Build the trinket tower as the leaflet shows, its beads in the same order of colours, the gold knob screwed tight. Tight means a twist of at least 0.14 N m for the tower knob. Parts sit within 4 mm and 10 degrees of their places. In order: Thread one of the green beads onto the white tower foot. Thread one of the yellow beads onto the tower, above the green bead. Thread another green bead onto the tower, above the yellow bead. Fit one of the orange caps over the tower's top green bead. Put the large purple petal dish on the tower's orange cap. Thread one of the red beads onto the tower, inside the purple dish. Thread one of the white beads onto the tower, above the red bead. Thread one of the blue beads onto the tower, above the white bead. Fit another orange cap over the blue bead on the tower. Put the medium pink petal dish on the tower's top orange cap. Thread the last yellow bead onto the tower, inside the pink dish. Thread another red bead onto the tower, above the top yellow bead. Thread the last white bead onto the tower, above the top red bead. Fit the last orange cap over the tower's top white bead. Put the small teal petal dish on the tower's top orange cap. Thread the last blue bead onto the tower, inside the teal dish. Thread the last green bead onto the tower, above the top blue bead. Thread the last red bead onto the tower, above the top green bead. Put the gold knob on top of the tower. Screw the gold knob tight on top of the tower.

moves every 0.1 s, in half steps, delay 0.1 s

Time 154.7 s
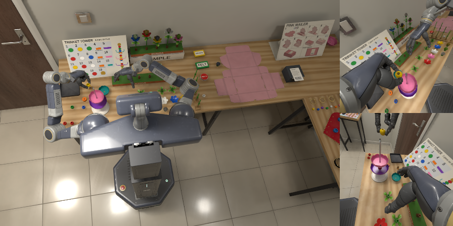C566 R452864454488593464405500532096t515484621i521610622m504610623r488611619l472608600e554838439 L403843437540591487468500405010t516472625i515439626m506456568r490459560l478459554e370845359

L529502493
L520504495
L510504496
L504506496
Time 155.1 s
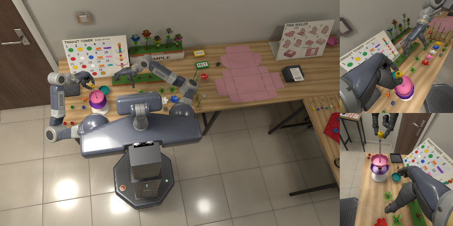C566 R452864454488593464405500532096t515484621i521610622m504610623r488611619l472608600e554838439 L408844436540591487468500405009t517472625i515439626m506456568r490459560l478459554e371847358

L503506497
L503508497
L501510499
L501514499
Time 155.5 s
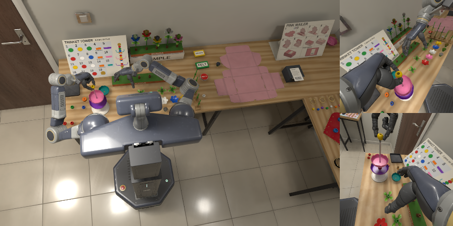C566 R452864454488593464405500532096t515484621i521610622m504610623r488611619l472608600e554838439 L408846436540591487468500405010t517472625i516439626m506456568r490459560l478459554e372849358

L501522499
L503536497
L501552499e519524482
L503568500e526532479
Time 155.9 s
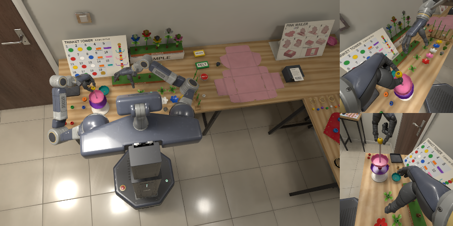C566 R452864454488593464405500532096t515484621i521610622m504610623r488611619l472608600e554838439 L408853435540591487468500405010t517473625i516439626m506456568r490459560l478459554e376853355

L501582499e534540477
L503584497
L501580499
L501564499
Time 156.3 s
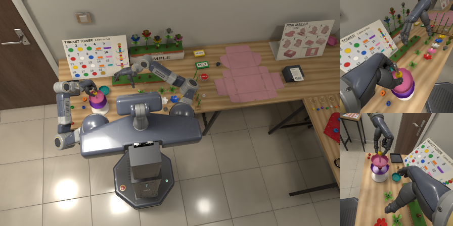C566 R452864454488593464405500532096t515484621i521610622m504610623r488611619l472608600e554838439 L408870436540590487468500405010t517473625i516440626m506456568r490459560l478459554e384862350

L503544497
L503522497t500493499
hold
hold
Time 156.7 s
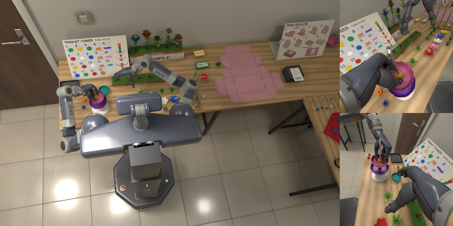C566 R452864454488593464405500532096t515484621i521610622m504610623r488611619l472608600e554838439 L408879435540591487468500405010t516473625i516440626m506456568r490459560l478459554e387865349

hold
Lt500496499i500503499
Lt500500499i500501500
L501498499500502500500t500502500i500499500
L500496500t500503500i500497500
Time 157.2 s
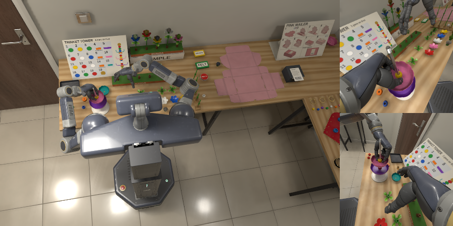C566 R452864454488593464405500532096t515484621i521610622m504610623r488611619l472608600e554838439 L408879435540591487468500405011t516474625i515439626m506456568r490459560l478459554e387865349

L491478502t500504500i499496500
L480462502t500506500i500490500m500500501r500500502l500500501
L461462493t500506500i500489500m500500502l501501503e469470504
L441476480t499503500m500500502l501502503
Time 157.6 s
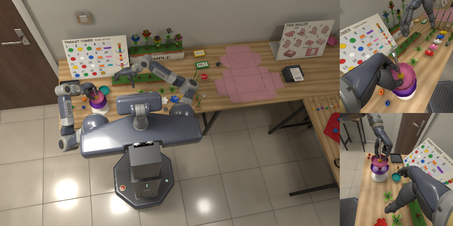C566 R453864454488593464405500532096t515484621i521610622m504610623r488611619l472608600e554838439 L405874436540591486467500406020t516479625i515432626m506456569r490459561l478459555e382860350

L429510467m500500502r500500502l501501503
L425540457m500500504r500500502l500500502
L426552451r500500502l500500502
L424554450499500501500r500500502e506500471
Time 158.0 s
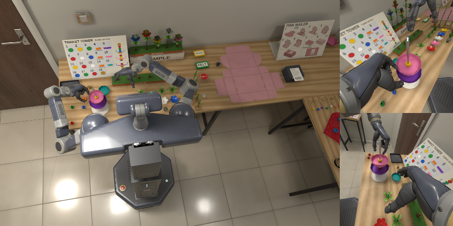C566 R452864454488593464405500532096t515484621i521610622m504610623r488611619l472608600e554838439 L389878429541590487467501406025t515481625i515426626m506456573r490459564l479461558e383861344

L424554450e501496475
L426554451e498496480
L426554451e495494486
L426552451e492488491
